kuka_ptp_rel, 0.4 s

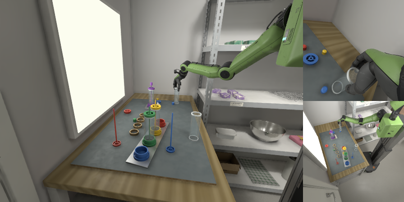R joints 37 28 58 -68 39, 623 -485 136, 0 0 -100, 63 -77 0, 42, tips 15 16 124, 24 73 125, 6 74 125, -10 40 66. Torso joints 819. Base. Camera 298 626 412, 43 -84 -32, -89 -46 0

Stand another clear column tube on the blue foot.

GRIP(23.7)
SET_thumb({thumb_x 2.9, thumb_y 27.8, thumb_z -8.3})
SET_index({index_x -2.1, index_y -16.2, index_z -3.2})
SET_middle({middle_x -1.1, middle_y -15.6, middle_z -5.3})
SET_ring({ring_x 0.0, ring_y 0.1, ring_z -5.6})
